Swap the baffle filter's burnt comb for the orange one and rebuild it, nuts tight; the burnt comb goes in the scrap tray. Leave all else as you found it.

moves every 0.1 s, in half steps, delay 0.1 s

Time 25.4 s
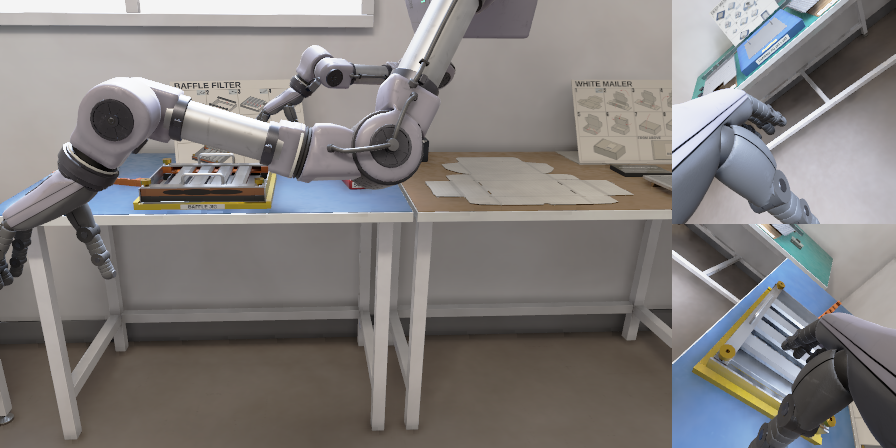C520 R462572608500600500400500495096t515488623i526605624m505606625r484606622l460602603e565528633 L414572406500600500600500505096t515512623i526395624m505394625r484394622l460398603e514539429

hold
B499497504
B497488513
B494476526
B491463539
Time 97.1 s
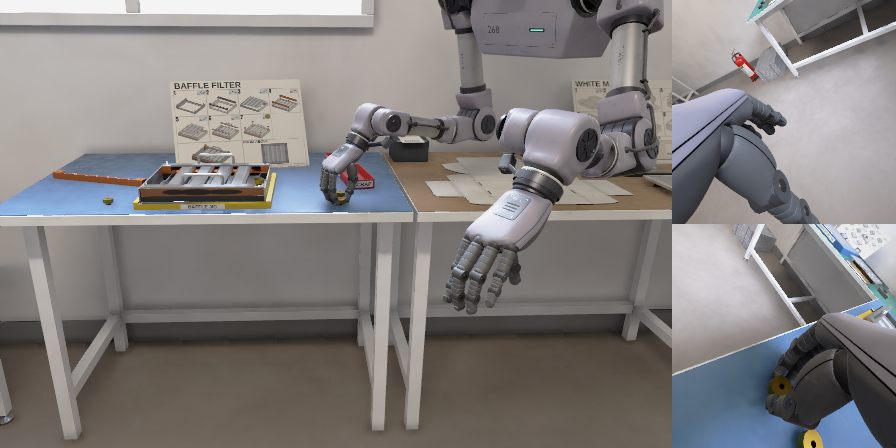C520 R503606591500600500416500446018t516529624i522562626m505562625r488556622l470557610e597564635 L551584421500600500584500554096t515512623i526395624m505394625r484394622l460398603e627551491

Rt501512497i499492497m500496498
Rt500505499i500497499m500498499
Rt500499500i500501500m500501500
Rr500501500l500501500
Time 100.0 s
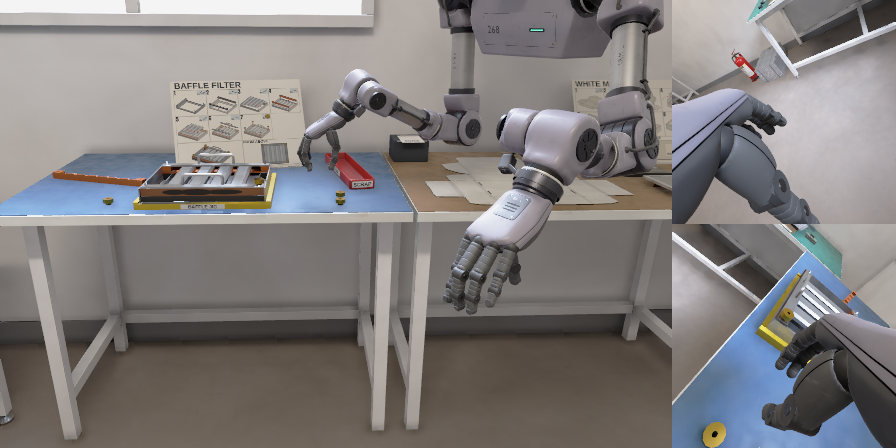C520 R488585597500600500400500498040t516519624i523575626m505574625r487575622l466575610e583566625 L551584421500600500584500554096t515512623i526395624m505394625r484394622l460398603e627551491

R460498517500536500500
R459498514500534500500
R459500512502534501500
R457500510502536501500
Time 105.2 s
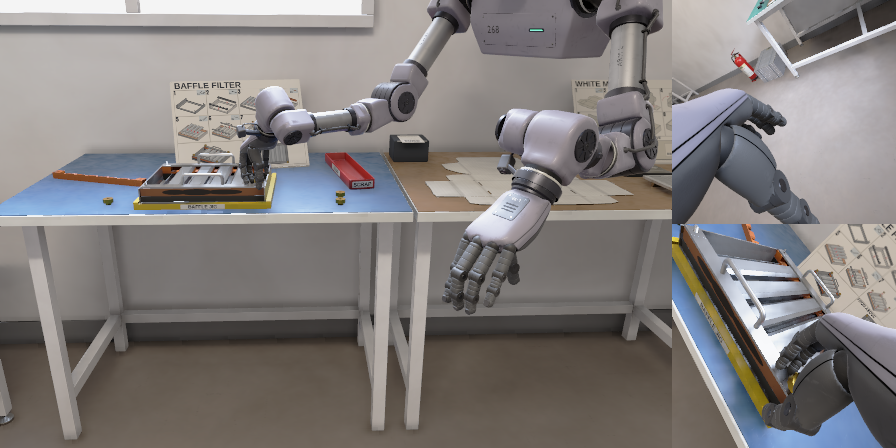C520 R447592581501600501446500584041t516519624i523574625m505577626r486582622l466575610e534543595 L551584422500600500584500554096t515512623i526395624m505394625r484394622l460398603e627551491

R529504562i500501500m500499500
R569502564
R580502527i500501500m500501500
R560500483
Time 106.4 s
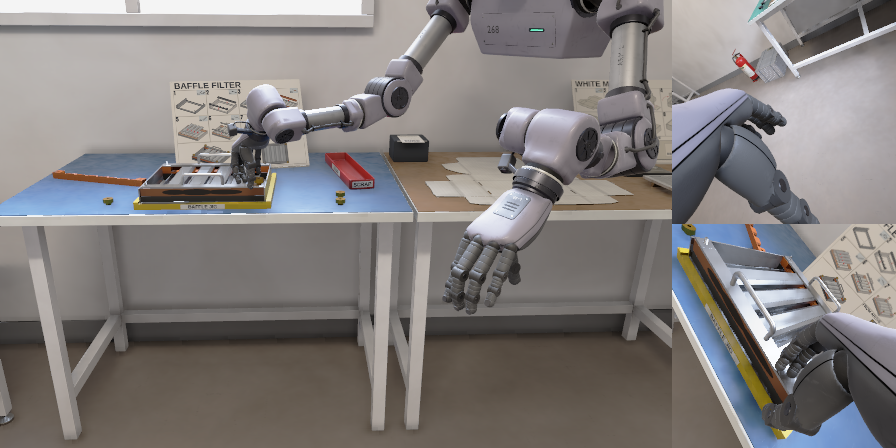C520 R444591582501600500446500584039t516519624i523573625m505574625r487575621l466575610e532542597 L551584420500600500584500555096t515512623i526395624m505394625r484394622l460398603e627551491

R579502524i500501500
R559500482
R505498456
R458498453
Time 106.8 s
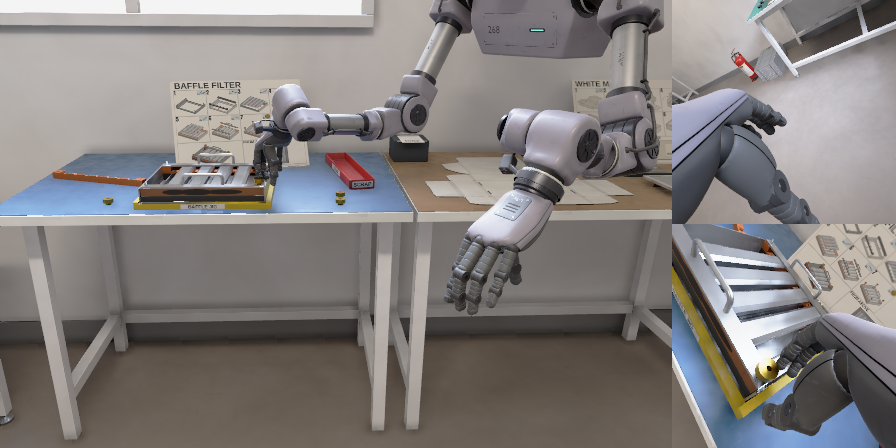C520 R458592589500600500446500584040t516519624i523574625m505575625r487575621l466575610e545553602 L552584421500600500584500555096t515512623i526395624m505394625r484394622l460398603e627551491

R430498447
R428498446i499490499
R450498483i500497500m500492499
R478498529r501492499
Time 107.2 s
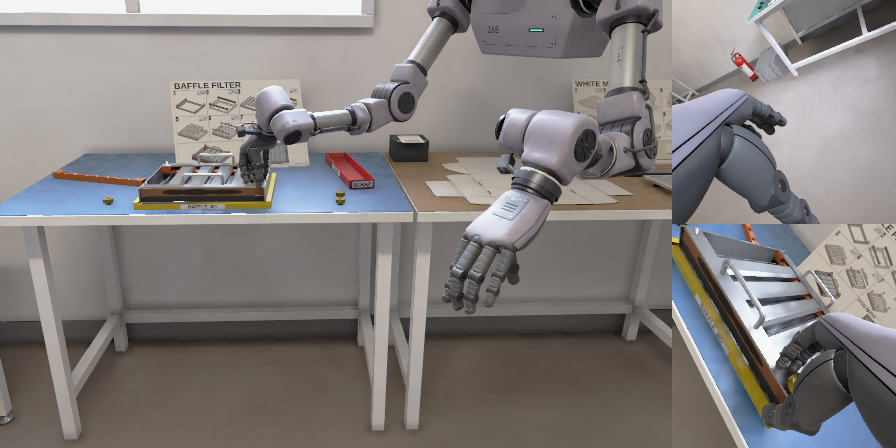C520 R447592581501600501446500584041t516519624i523574625m505577625r486582622l466575610e534543595 L551584422500600500584500554096t515512623i526395624m505394625r484394622l460398603e627551491

R528502563i500501500m500499500r500496500
R568500566i500501500r500499500
R578502526
R559502482r500501500
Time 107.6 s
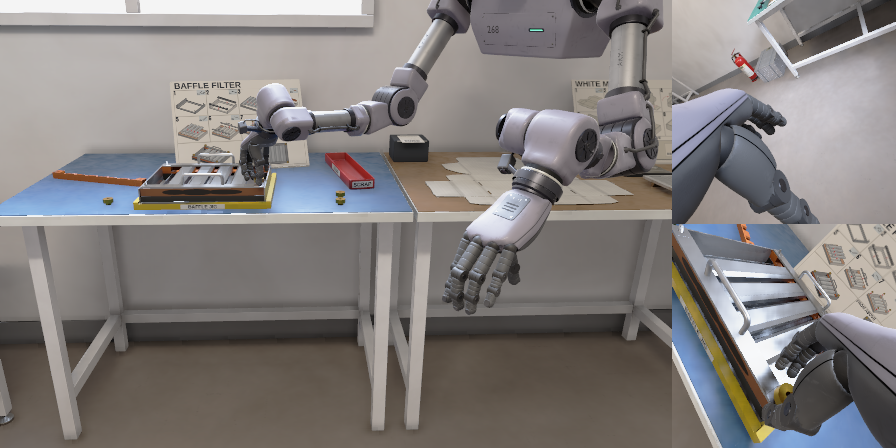C520 R450591590500600500446500584040t516519624i523574625m505574625r487574622l466575610e539550602 L551584421500600500584500554096t515512623i526395624m505394625r484394622l460398603e627551491

R508498456
R460498453
R430498447i499493500
R427498448i499489499
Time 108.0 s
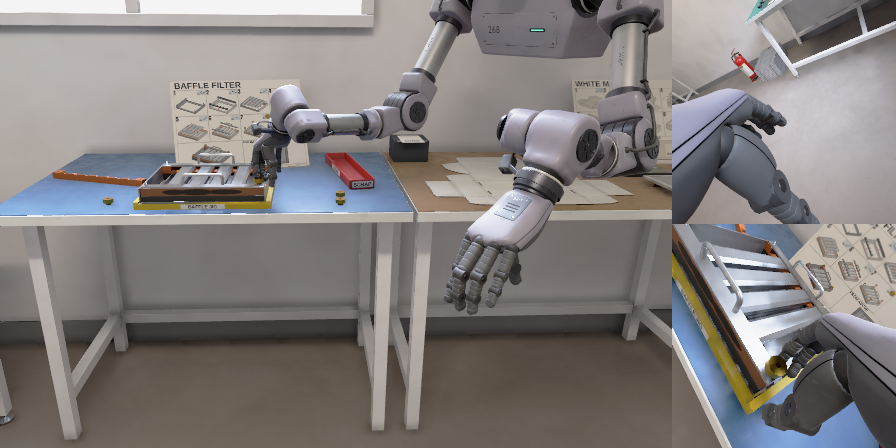C520 R454592586500600501446500584044t516519624i524583626m505575625r487575622l466575610e541550599 L552584422500600500584500554096t515512623i526395624m505394625r484394622l460398603e627551491

R450496483i500496500m500492499
R480498530i500499500r501492499
R528502563i500501500
R566502569r500499500
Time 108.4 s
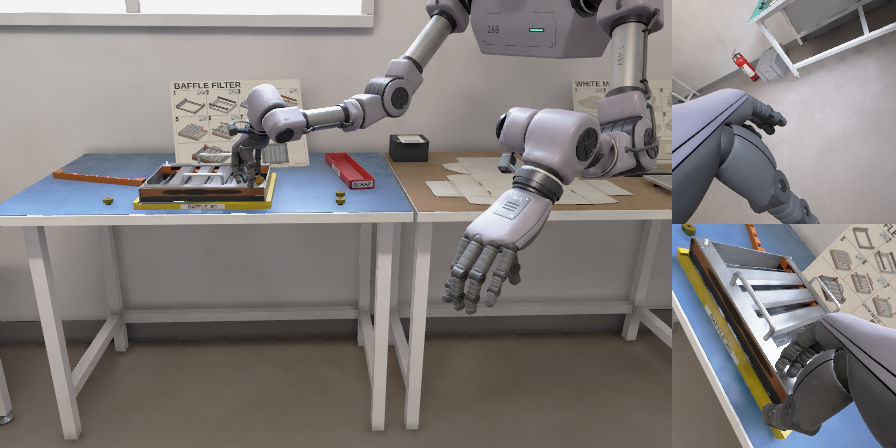C520 R444591582501600500446500584039t516519624i523573625m505574625r487575622l466575610e532543597 L551584420500600500584500555096t515512623i526395624m505394625r484394622l460398603e627551491

R562502541i500501500
R529500514
hold
R496498499m500501500
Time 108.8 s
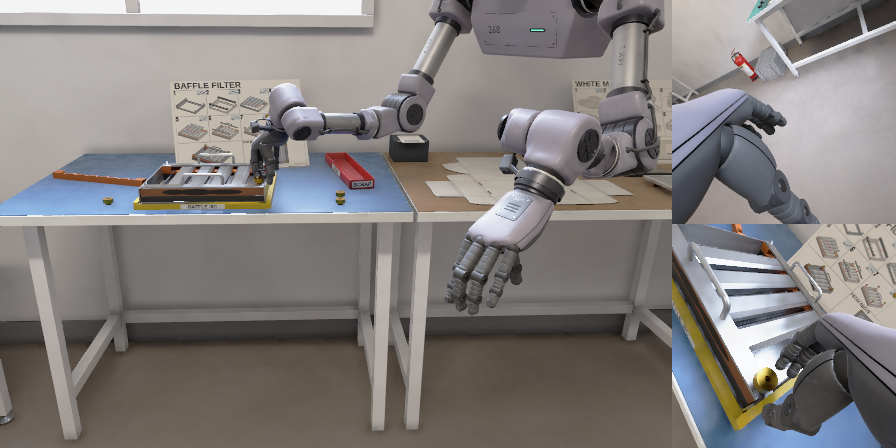C520 R454592592500600500446500584039t516519624i523574625m505574625r487574622l466575610e542552604 L552584421500600500584500555096t515512623i526395624m505394625r484394622l460398603e627551491

hold
hold
hold
R498502499
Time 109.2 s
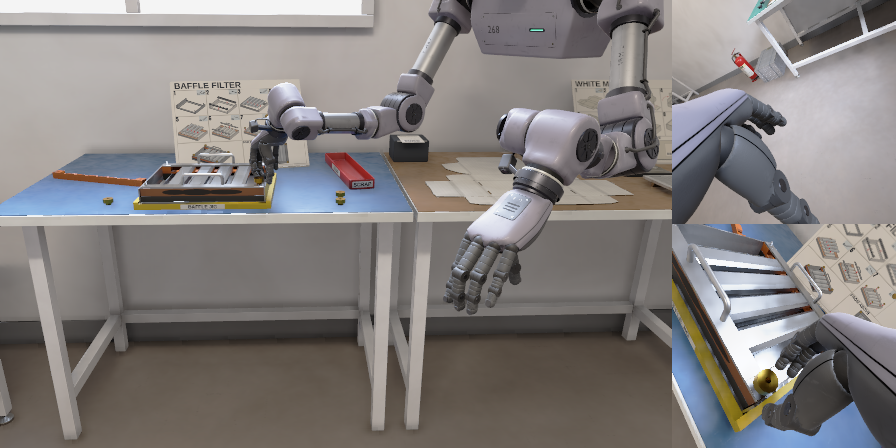C520 R454591592500600500446500584040t516519624i523574625m505575625r487574622l466575610e542552604 L552584421500600500584500554096t515512623i526395624m505394625r484394622l460398603e627551491

R500502500
hold
hold
hold
R520500483
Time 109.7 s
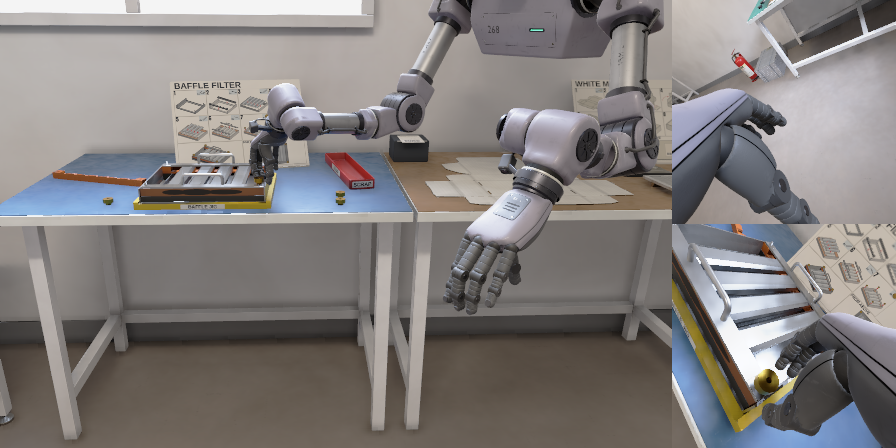C520 R454592592500600500446500584040t516519624i523574625m505575625r487574622l466575610e542552604 L552584421500600500584500554096t515512623i526395624m505394625r484394622l460398603e627551491

R535500466
R505500456
R459500454
R427498448
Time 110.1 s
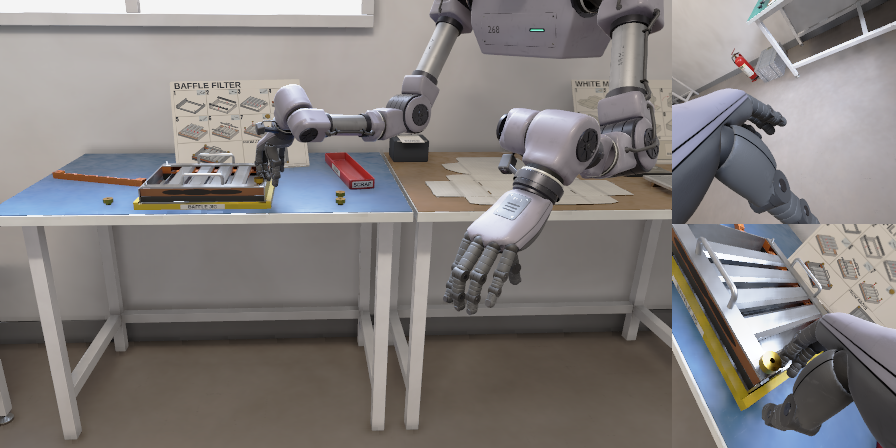C520 R458592587501600501446500584043t516519624i523580626m505575625r487574622l466575610e544552601 L552584421500600500584500554096t515512623i526395624m505394625r484394622l460398603e627551491

R427496450i499489499m500499500
R451496488i500496500m500491499
R482498534i500499500r501492499
R532502567i500501500m500499500
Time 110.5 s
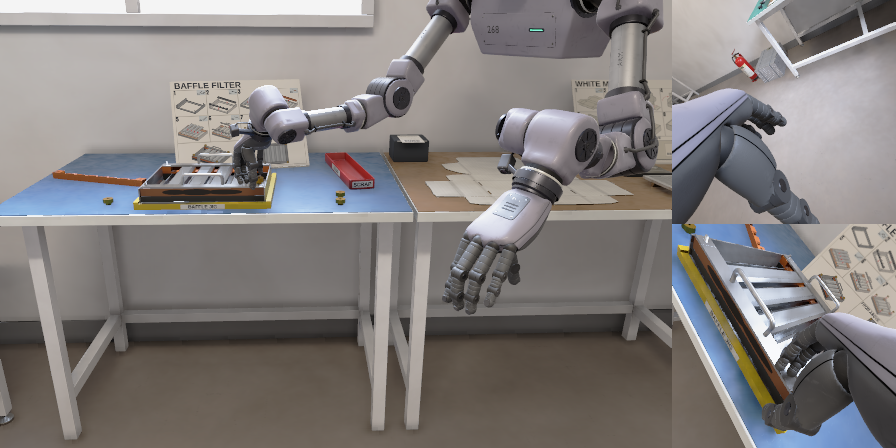C520 R444591580501600500446500584039t516519624i523573625m505575625r487577622l466575610e532542595 L551584421500600500584500555096t515512623i526395624m505394625r484394622l460398603e627551491

R572502564m500501500
R579502522i500501500
R557502480
R515498466r500501500
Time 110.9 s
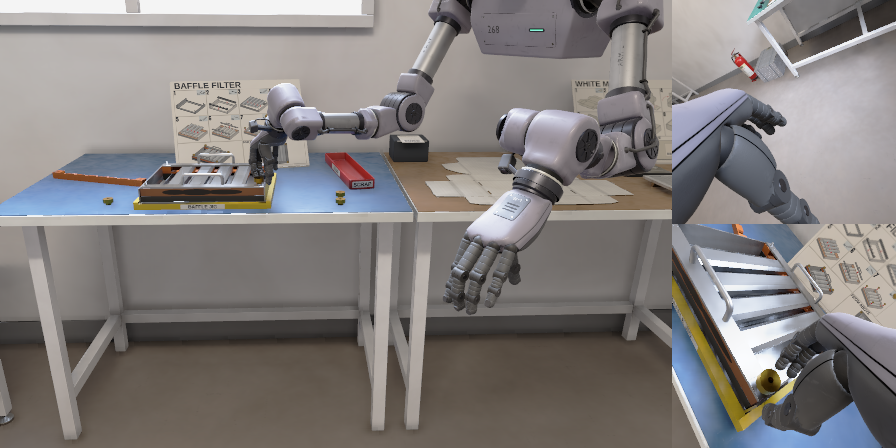C520 R456592591500600500446500584040t516519624i523574625m505574625r487574621l466575610e543553603 L552584421500600500584500554096t515512623i526395624m505394625r484394622l460398603e627551491

R483498472
R466498475500500500500
R462498471i499493500
R465498494i499490499
